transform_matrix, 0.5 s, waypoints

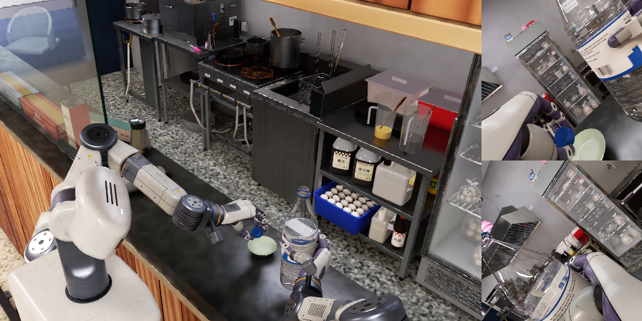R 561 -66 146, 29 96 0, 96 -29 0, 76, tips 15 3 124, 21 94 125, 4 94 125, -13 95 122, -28 95 107. L 561 82 77, 47 -14 -87, -83 25 -49, 23, tips 15 -28 124, 20 -66 126, 4 -65 125, -12 -59 122, -28 -61 109. Base. Camera -165 -625 925, 58 62 -52, 73 -68 0
right matrix: -0.001 0.956 0.293 0.561 0.002 -0.293 0.956 -0.066 1.000 0.002 -0.001 0.146; gripper: 0.076; thumb: 0.015 0.003 0.124; index: 0.021 0.094 0.125; middle: 0.004 0.094 0.125; ring: -0.013 0.095 0.122; little: -0.028 0.095 0.107
left matrix: -0.288 -0.834 0.471 0.561 -0.958 0.253 -0.137 0.082 -0.005 -0.491 -0.871 0.077; gripper: 0.023; thumb: 0.015 -0.028 0.124; index: 0.020 -0.066 0.126; middle: 0.004 -0.065 0.125; ring: -0.012 -0.059 0.122; little: -0.028 -0.061 0.109
base: 0.000 0.000 0.000

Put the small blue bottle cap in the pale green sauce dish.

right matrix: 0.001 0.956 0.294 0.561 -0.003 -0.294 0.956 -0.066 1.000 -0.002 0.002 0.146; gripper: 0.095; thumb: 0.015 -0.011 0.123; index: 0.021 0.105 0.124; middle: 0.004 0.106 0.126; ring: -0.013 0.105 0.122; little: -0.028 0.102 0.103
left matrix: -0.280 -0.880 0.383 0.577 -0.960 0.257 -0.111 0.076 -0.001 -0.399 -0.917 0.043; gripper: 0.008; thumb: 0.018 -0.059 0.112; index: 0.020 -0.045 0.119; middle: 0.005 -0.055 0.121
